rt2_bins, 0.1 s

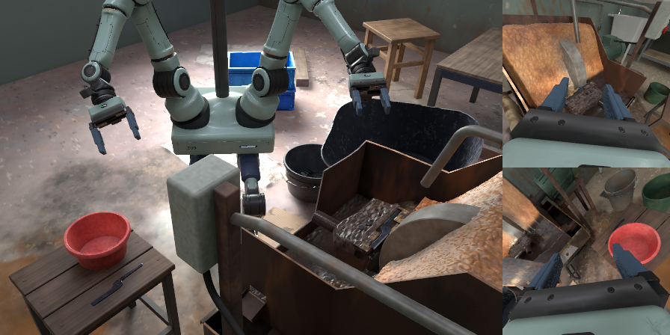R 335 -276 343, 74 35 -57, 19 -93 -33, 94. L 344 421 436, 96 -2 -26, -4 -100 -8, 64. Camera 1415 55 1007, -82 3 -58, 4 100 0

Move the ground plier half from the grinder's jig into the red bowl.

0 123 118 127 124 137 118 0 143 124 118 126 129 125 104
